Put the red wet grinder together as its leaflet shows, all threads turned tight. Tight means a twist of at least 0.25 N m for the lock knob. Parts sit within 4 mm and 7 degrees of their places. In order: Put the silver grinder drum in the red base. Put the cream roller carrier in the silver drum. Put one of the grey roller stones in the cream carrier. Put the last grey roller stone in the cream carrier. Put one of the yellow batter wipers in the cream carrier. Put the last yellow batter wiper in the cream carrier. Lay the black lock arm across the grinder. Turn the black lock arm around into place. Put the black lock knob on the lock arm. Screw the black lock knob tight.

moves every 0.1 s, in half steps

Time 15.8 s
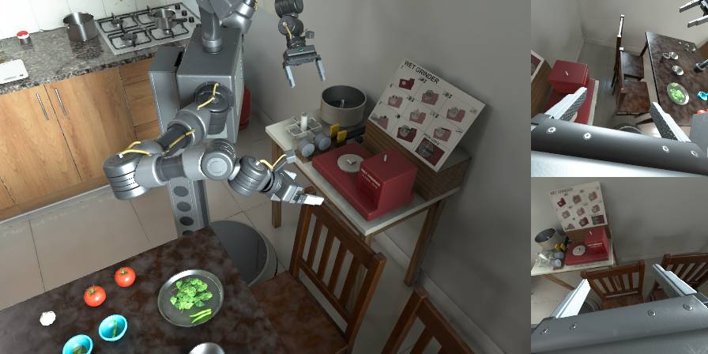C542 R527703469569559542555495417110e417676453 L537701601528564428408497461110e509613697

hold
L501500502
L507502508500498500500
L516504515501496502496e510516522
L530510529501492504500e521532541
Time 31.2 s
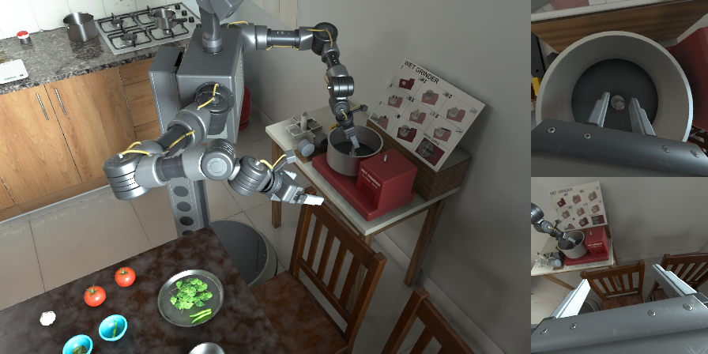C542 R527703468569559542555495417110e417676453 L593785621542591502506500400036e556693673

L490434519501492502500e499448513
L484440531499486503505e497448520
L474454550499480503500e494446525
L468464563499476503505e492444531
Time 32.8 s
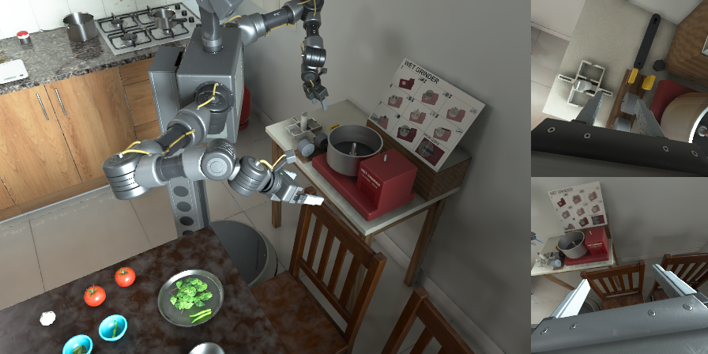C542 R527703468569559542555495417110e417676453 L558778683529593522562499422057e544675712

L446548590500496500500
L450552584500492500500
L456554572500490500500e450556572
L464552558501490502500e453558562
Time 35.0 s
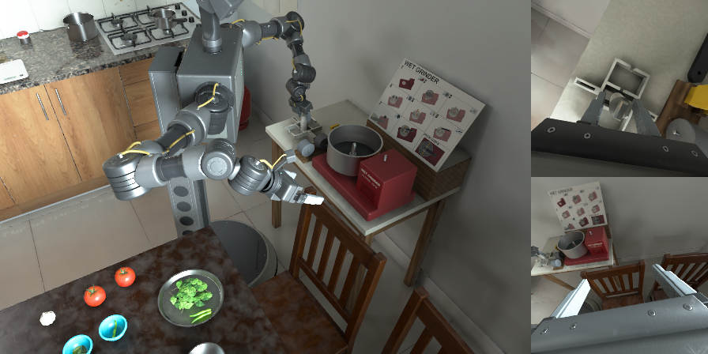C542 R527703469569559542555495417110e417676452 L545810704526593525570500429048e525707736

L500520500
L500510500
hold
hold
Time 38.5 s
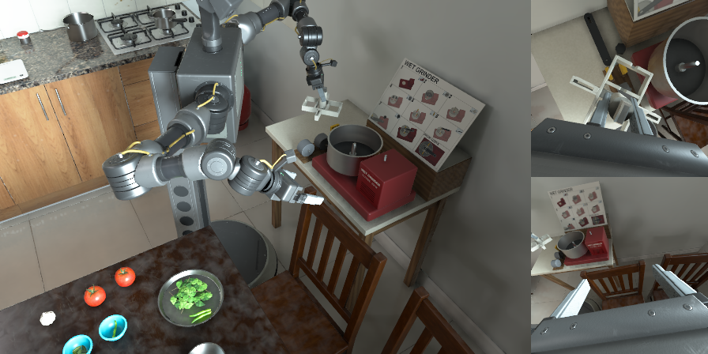C542 R527703469569559542555495417110e417676453 L563762673535593495486499401031e529678733

L548472410500538500500e545478443
L551482402500538500500e550482433
L555488395500538500500
L557494394499538498500
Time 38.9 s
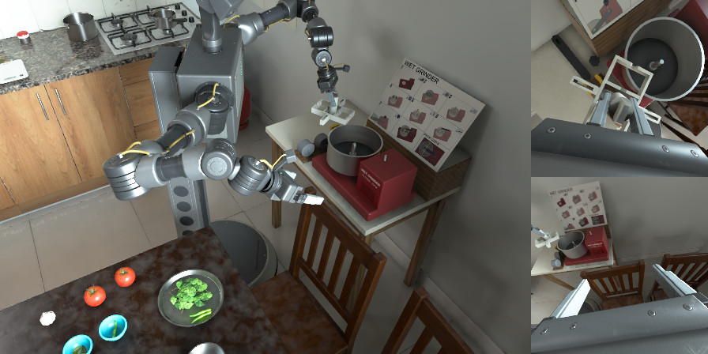C542 R527703469569559542555495417110e417677452 L573759655533594486461500408031e538675721

L556496392499536498500
L555498395499534498500
L553500400500534500500
L546508411498530501500
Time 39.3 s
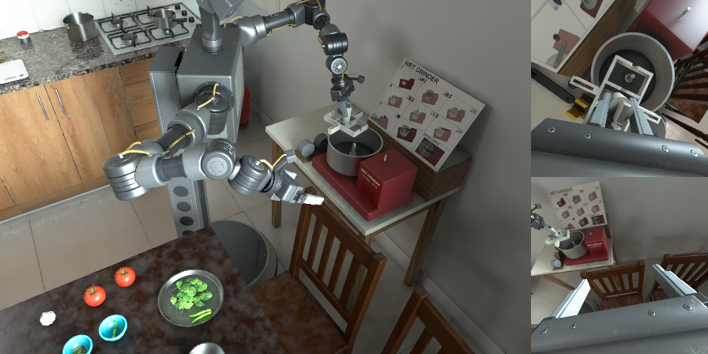C542 R527703469569559542555495417110e417676452 L584758634528593479440500420031e547676705

L539518422498526501500e528512430
L530526442499520498500
L522530460499516498500
L513532476
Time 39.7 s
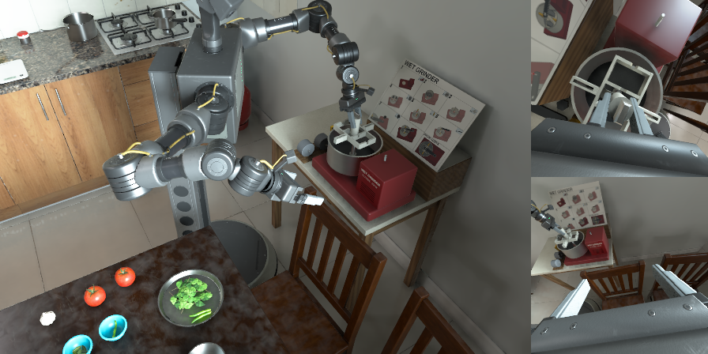C542 R527703468569559542555495417110e417677452 L591763621525593474429499430031e552679693

L507530489500504500500
L501524497
L500516500
hold
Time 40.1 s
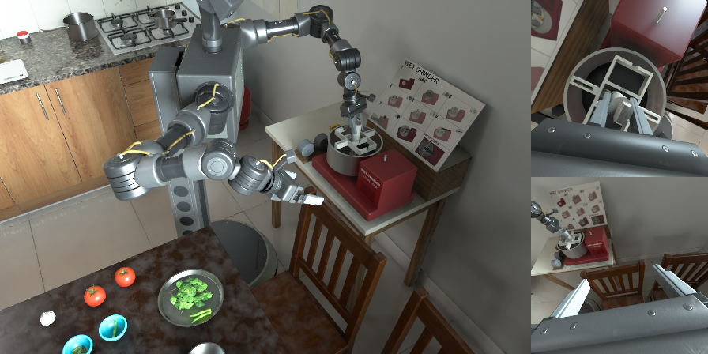C542 R527703469569559542555495417110e417677452 L592768620524593474427499431031e553683691

hold
hold
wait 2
L500502500
L500506500
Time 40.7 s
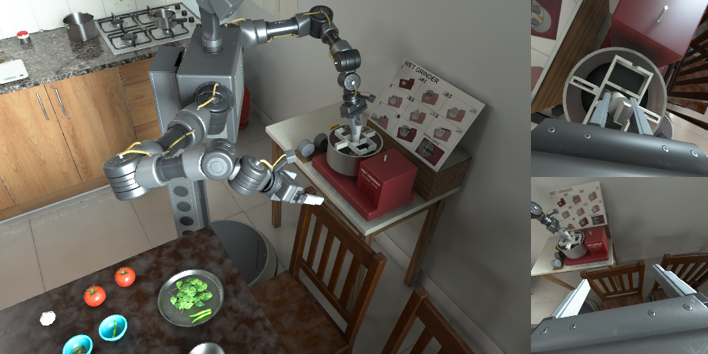C542 R527703469569559542555495417110e417677452 L592769620524593474427499431031e553683691

L498510501499502498500
L498510501
L499512503
L501510502
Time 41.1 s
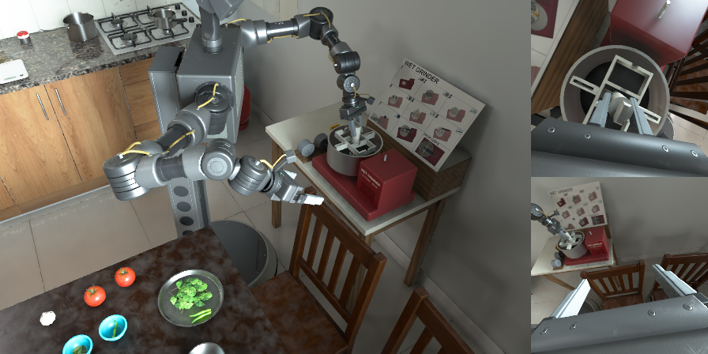C542 R527703469569559542555495417110e417677452 L592771620525593473427500432031e553685692

L500510500
L499510498
L499512498
L500512500
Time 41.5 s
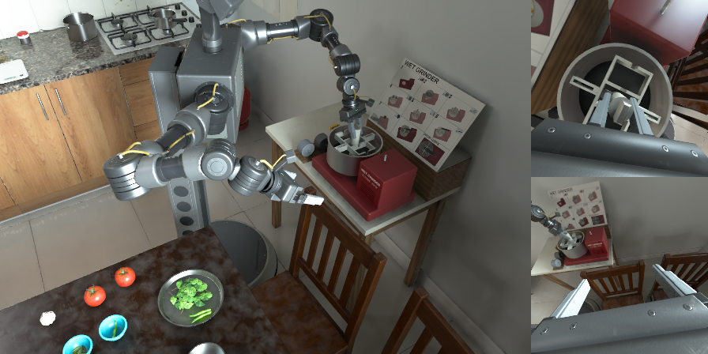C542 R527703468569559542555495417110e417677452 L592774620525593473427500432031e553687691

L500510500
L498510501
L498510501
L501510502
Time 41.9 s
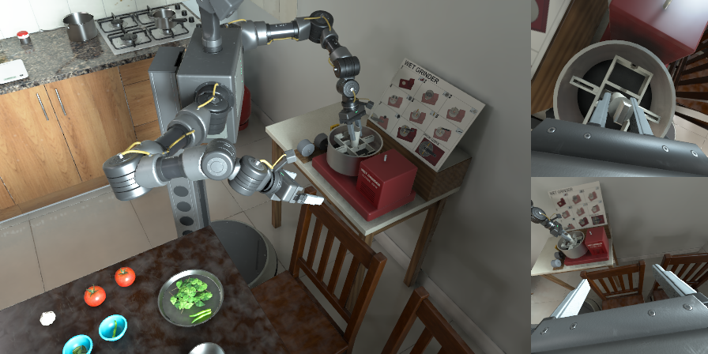C542 R527703469569559542555495417110e417677452 L592776620525593473427500432031e553688691

L501510502
L500510500
L498512501
L500510500
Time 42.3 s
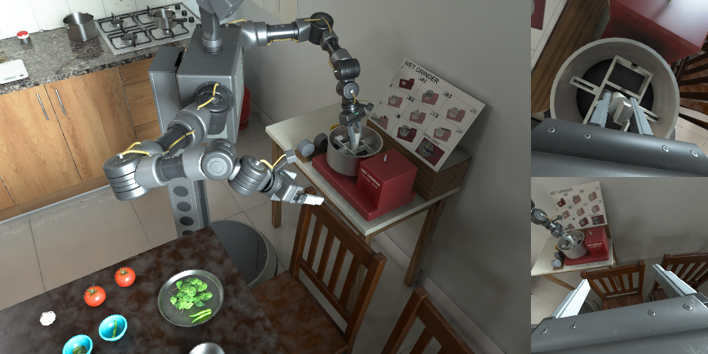C542 R527703469569559542555495417110e417677452 L592778620525593473427500432031e553690691

L500510500
L500510500
L498512501
L498512501
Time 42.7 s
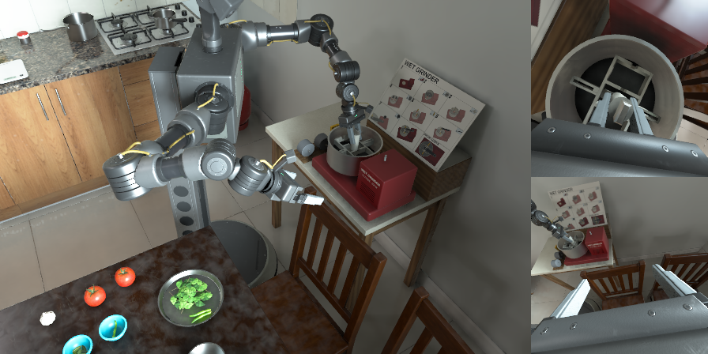C542 R527703469569559542555495417110e417677452 L592781620525593473427500432031e553692691

L498510501
L500510500
L500510500
L500512500
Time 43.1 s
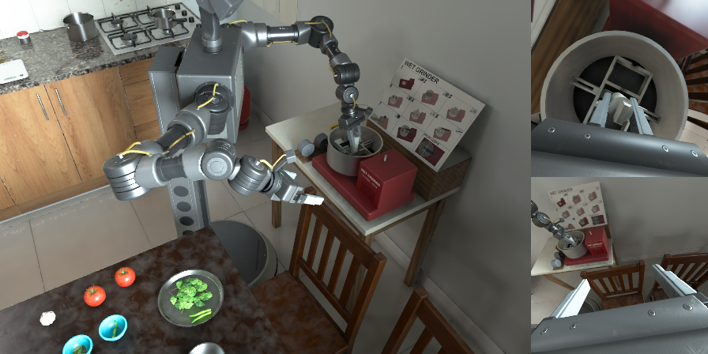C542 R527703469569559542555495417110e417677452 L592783620525593473427500432031e553693690

L500508500
hold
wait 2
L498500501500500500517
hold
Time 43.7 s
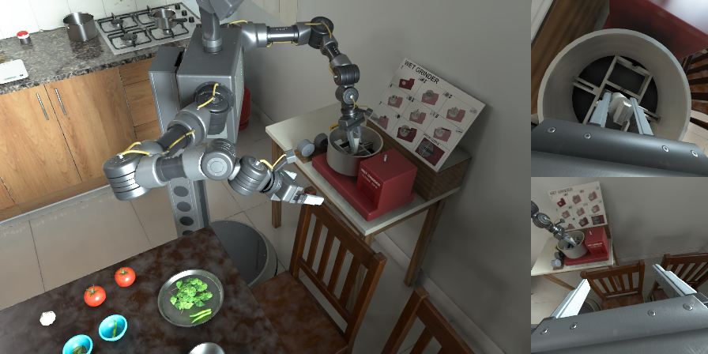C542 R527703469569559542555495417110e417677452 L592784619525593473427500432031e553694690

hold
L500500500
hold
hold
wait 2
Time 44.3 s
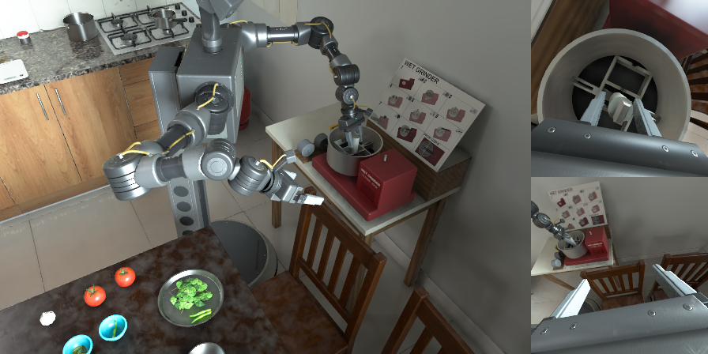C542 R527703469569559542555495417110e417677452 L592784619525593473427500432048e553694690

L500492500
L500480500
L500464500
L499454503
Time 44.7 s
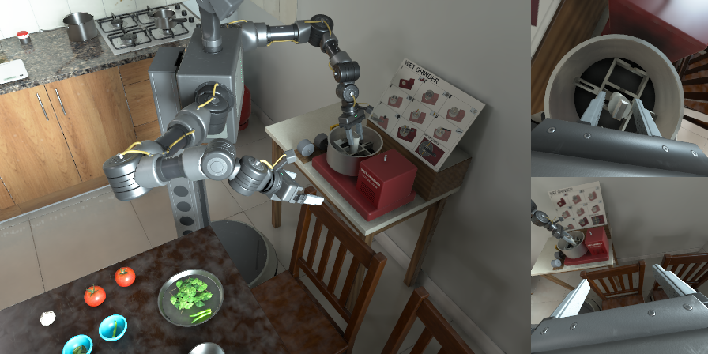C542 R527703469569559542555495417110e417677452 L592781619525593473427500432048e553692690

L496444506500496500500
L493440511500492500503
L489444521500486500500
L481454530500480500504e490460525
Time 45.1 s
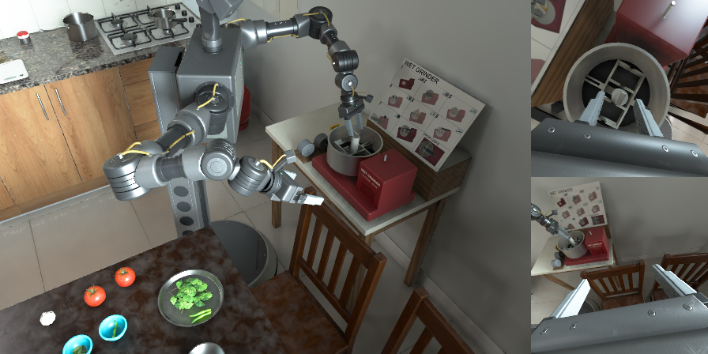C542 R527703468569559542555495417110e417677452 L590769622527593475431500427052e552685693

L474468539500474500500e487470535
L469480548500468500504e487480535
L463494556499462498500
L461502561499458498503
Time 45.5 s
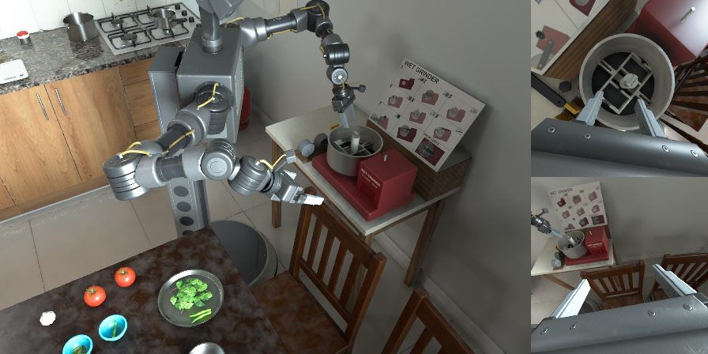C542 R527703469569559542555495417110e417676452 L585765630531593480446500416056e550681700

L460506564500456500500
L459504562500456500503
L457504563502458499500
L458506565502458499503
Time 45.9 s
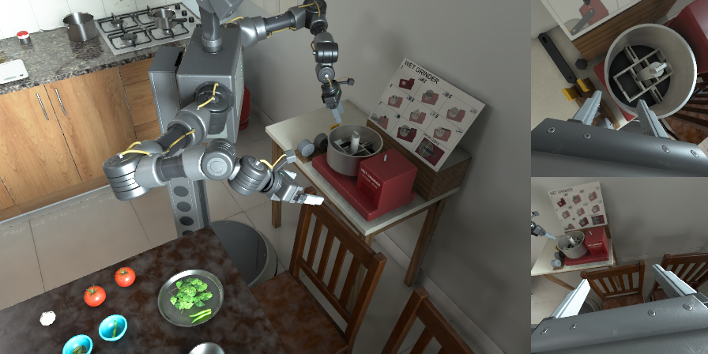C542 R527703469569559542555495417110e417676452 L576766644537592491476500403066e547680706

L458506565502456499500e493482511
L458508565499456498503e493466505
L460514559499456498500e498472494
L464524554500456500500e503484486
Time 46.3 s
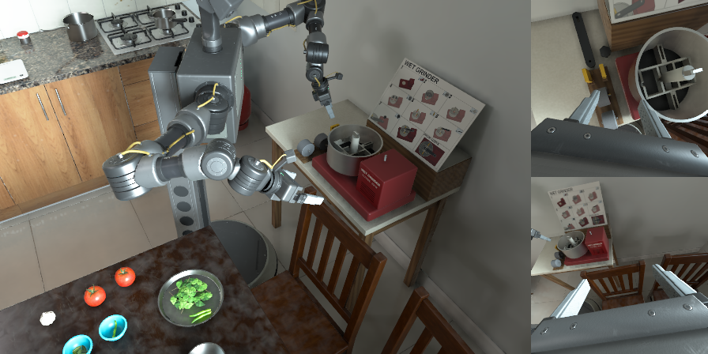C542 R527703469569559542555495417110e417676452 L568769656539592502506500400068e546676708

L470538545502458499500e511506479
L476552539502458499500e517524470
L482570528502458499500
L488580519500458500500
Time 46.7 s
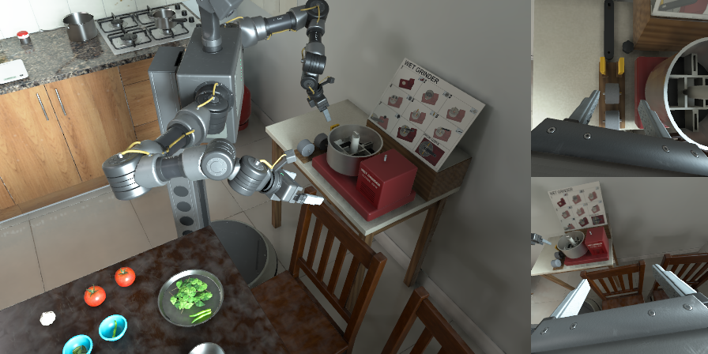C542 R527703469569559542555495417110e417676452 L563779663537592514534500406068e549680703

L492586514499462498500
L495582508499468498500
L496570506502474499500
L497554503500482500500
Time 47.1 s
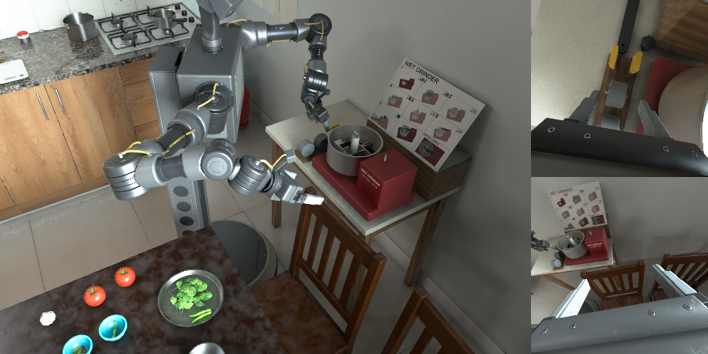C542 R527703469569559542555495417110e417676453 L562793664535592521551500414068e551693697

L500536500499490498500
L500524500499494498500
hold
hold
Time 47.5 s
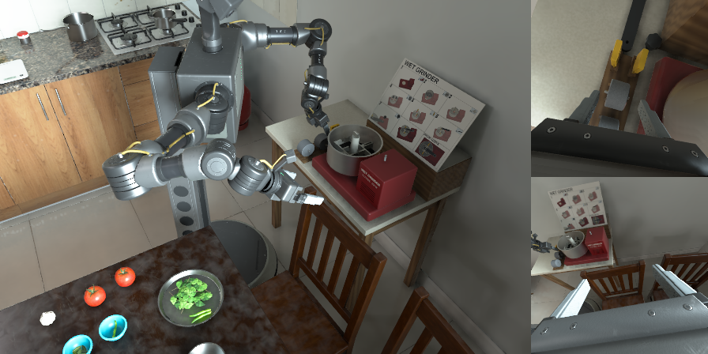C542 R527703469569559542555495417110e417676453 L562799664534591522556500417068e552698695

hold
L499510503500504500500
L499522503500506500497
L499538503500508500500e497524503
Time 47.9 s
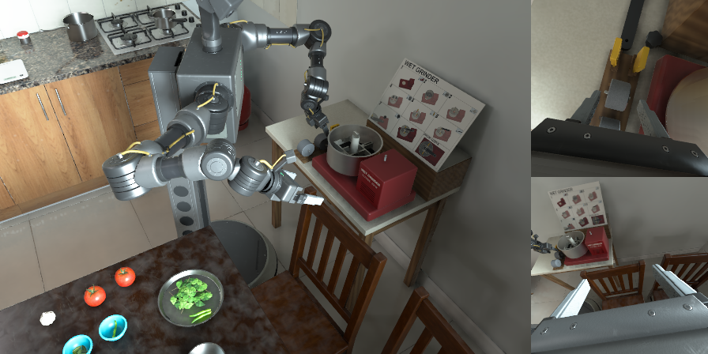C542 R527703468569559542555495417110e417676453 L562801665535591522554500416065e551700696

L499548503500508500496
L500552500500506500500
L500546500500504500500
L500532500
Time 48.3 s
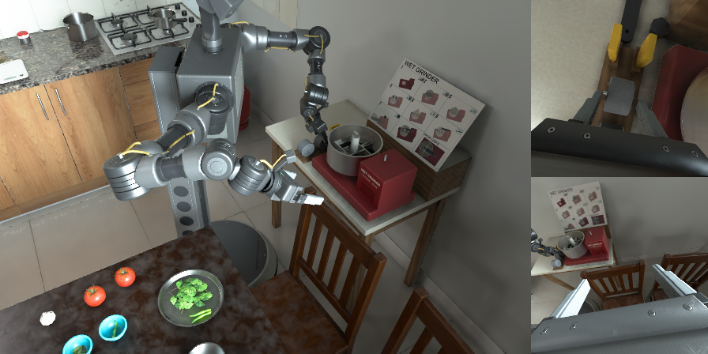C542 R527703469569559542555495417110e417677452 L562811665535591521551500414061e550706696

L498520501e493522509
Le495514508
hold
hold
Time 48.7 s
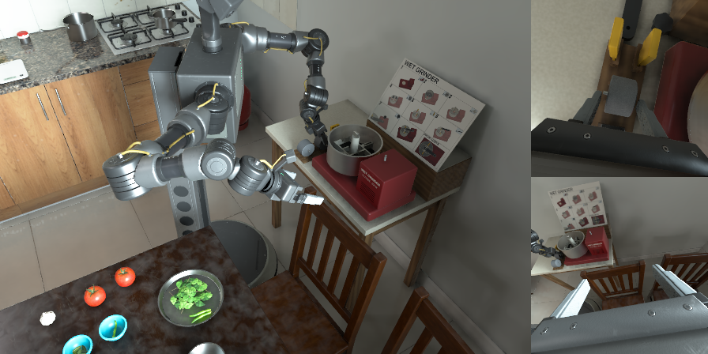C542 R527703469569559542555495417110e417676452 L562812665535591520550500414061e549709697

L502498499500500500460
L500500500500500500460
L500500500500500500460
L500500500500500500460
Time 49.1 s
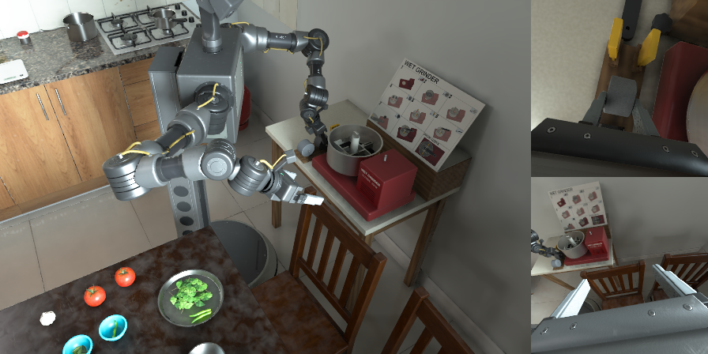C542 R527703468569559542555495417110e417676452 L562812665535591520550500414045e549709697

L500500500500500500490
L500500500500500500490
L500500500500500500490
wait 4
L500492500
L500484500
L500466500
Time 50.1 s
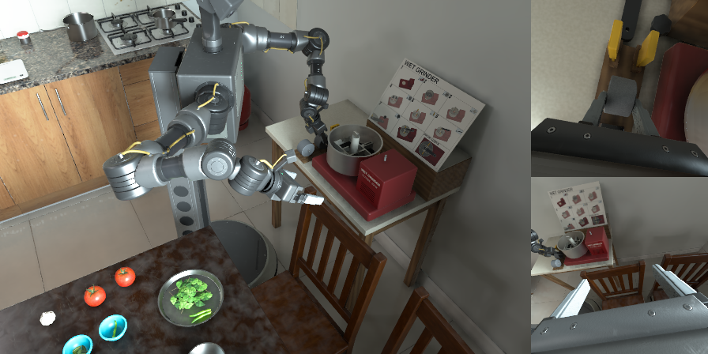C542 R527703469569559542555495417110e417677452 L562811665535591520550500414045e550709697

L500452500
L498430501
L500416500
L499400498e511406490
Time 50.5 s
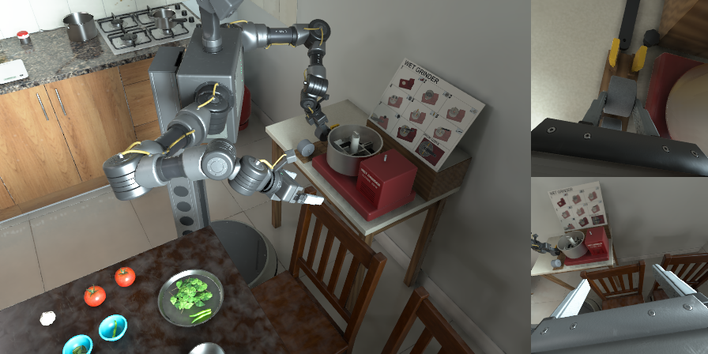C542 R527703469569559542555495417110e417676452 L562797665535591520550500414045e551700698

L501394497e509392484
L504386494e503374480
L507384489e495372476
L513390478e491382476
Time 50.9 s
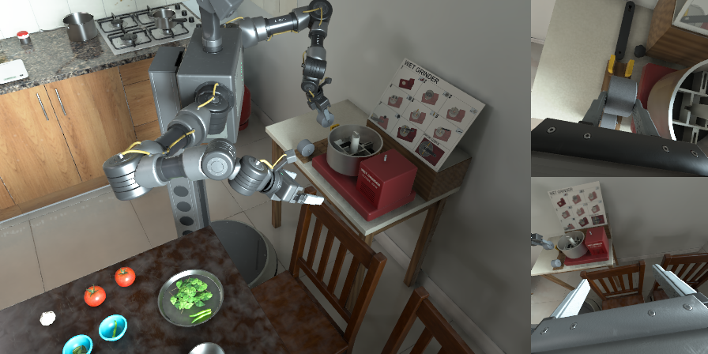C542 R527703469569559542555495417110e417676452 L563776663535591520550500414045e551678695

L519402465e490406472
L528422449e493430464
L539436437e496436442
L548458423e499448422
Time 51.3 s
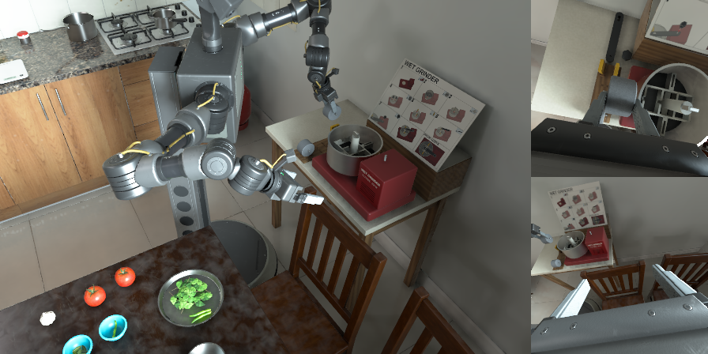C542 R527703469569559542555495417110e417676452 L569762653535592520551500414045e550663688

L554474414499502498500e503468416
L553494412e509498420
L548510421e512518428
L539528437
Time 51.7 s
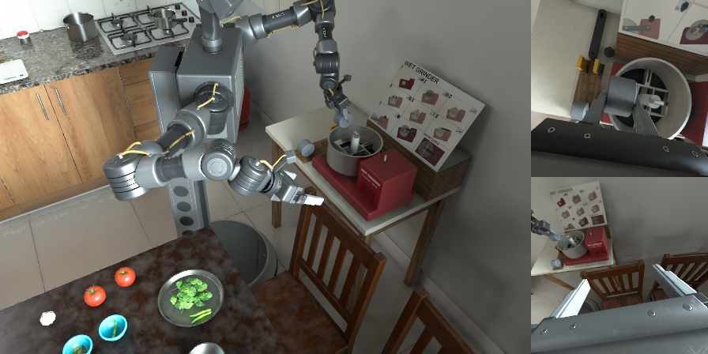C542 R527703468569559542555495417110e417676452 L579762637535591520550500413045e551660672

L531536452
L519544470e514552467
L511546483
L504544492
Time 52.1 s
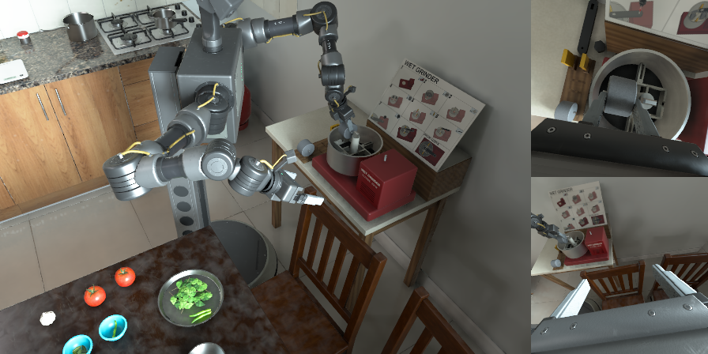C542 R527703468569559542555495417110e417676452 L583771631535591520550500413045e554669665

L501536497
L498524501
L498514501
R497500499
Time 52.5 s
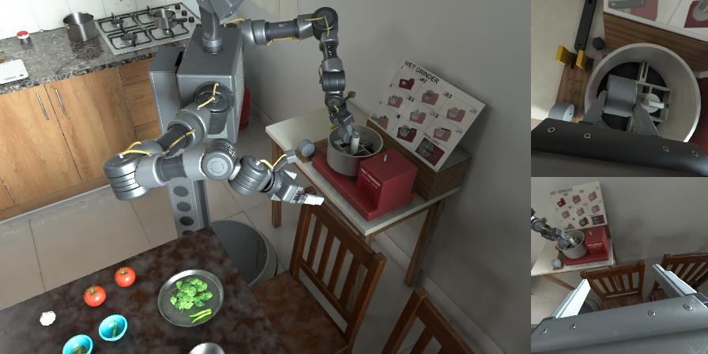C542 R527703469569559542555495417110e417676452 L583776631535591520550499413045e555674664

hold
R498500501
L500496500502500499500
hold
R500498500
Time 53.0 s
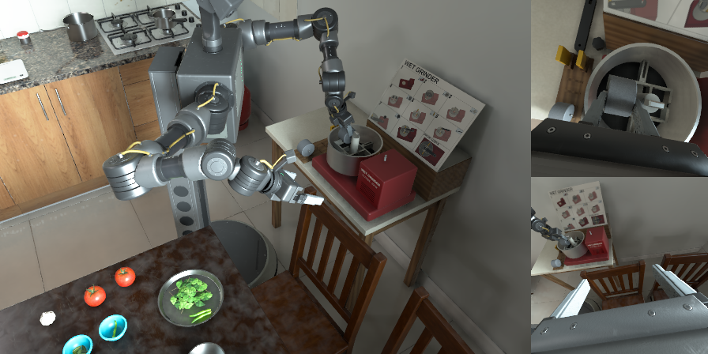C542 R527703469569559542555495417110e417676453 L583776631535591520550500413045e555675663

L498500501
L498504501
L499508503
L500508500
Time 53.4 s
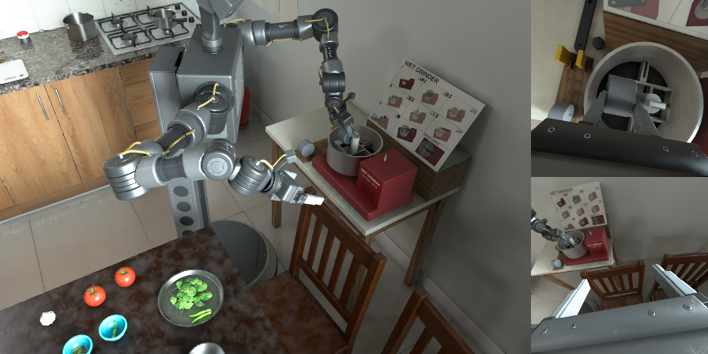C542 R527703469569559542555495417110e417676452 L583778631535591520550500413045e555675663

L500508500
R498500501 L500510500
L498510501
L498510501
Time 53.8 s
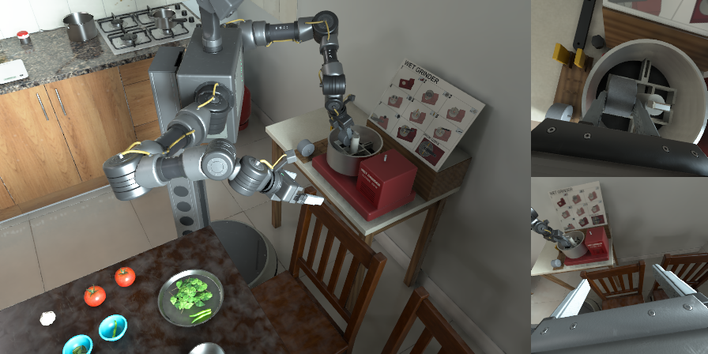C542 R527703469569559542555495417110e417676452 L583780631535591520550500413045e555678663

L498508501
L498508501500502500500
L498508501
L500510500
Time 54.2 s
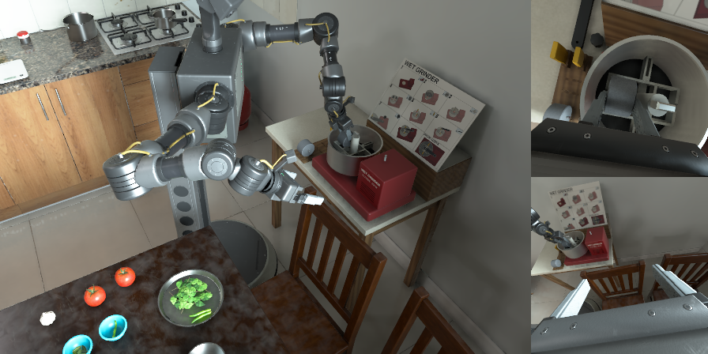C542 R527703469569559542555495417110e417676452 L583782631535591520549500413045e555679663

L500510500
L500508500
L498508501
L497508499
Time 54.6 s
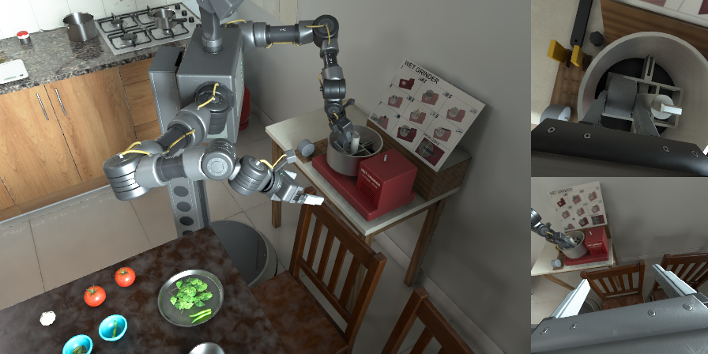C542 R527703469569559542555495417110e417676452 L583784631535591520549500413045e556681663

L497510499
L500508500
L500510500
L498508501
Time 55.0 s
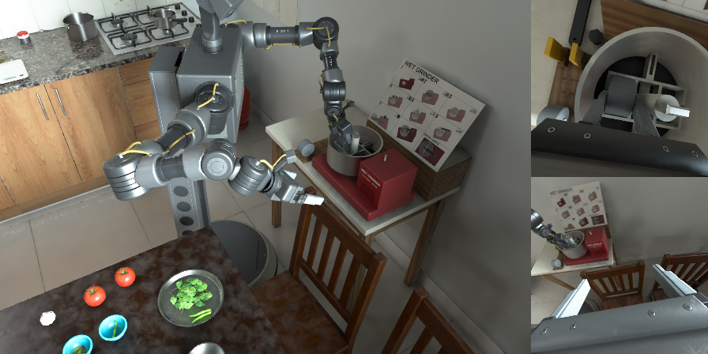C542 R527703469569559542555495417110e417676452 L583787631535591520549500413045e556683663

L498508501
L498508501
L500506500
hold
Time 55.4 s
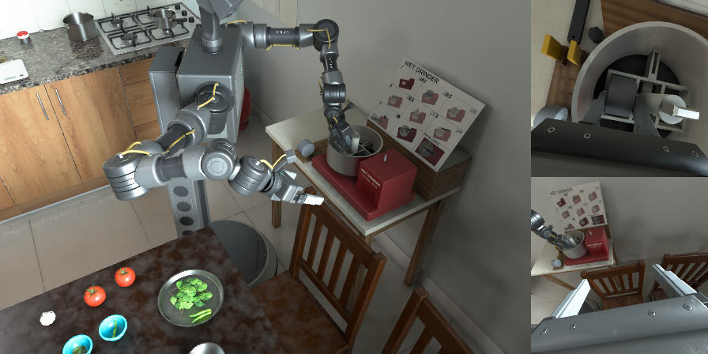C542 R527703469569559542555495417110e417676452 L583789631535591520549500413045e556685662

L500500500
hold
hold
L500498500
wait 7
L500500500500500500510
L500500500500500500505
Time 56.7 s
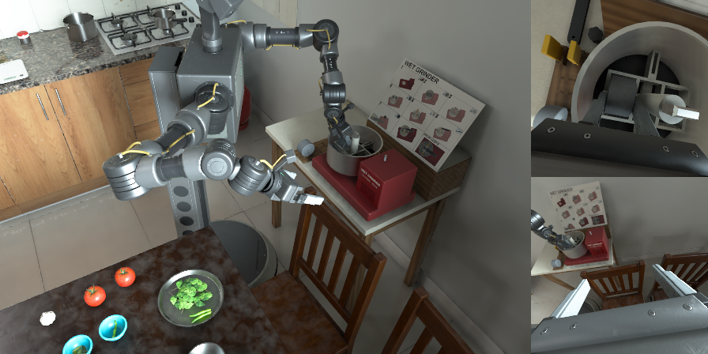C542 R527703469569559542555495417110e417676452 L583789631535591520549500413045e556685662

hold
hold
hold
L500500500
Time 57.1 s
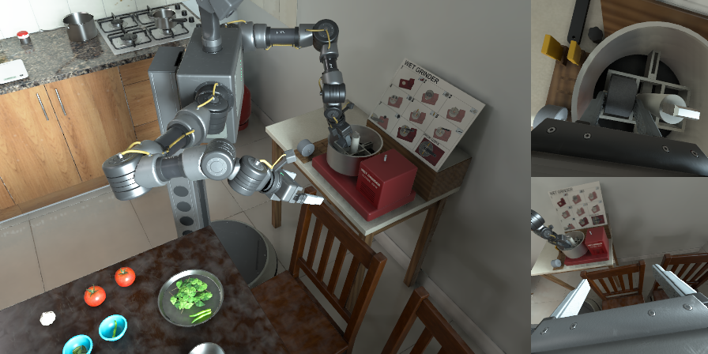C542 R527703469569559542555495417110e417676452 L583789631535591520549500413050e556685662

hold
hold
L500494500
L500486500
L500470500
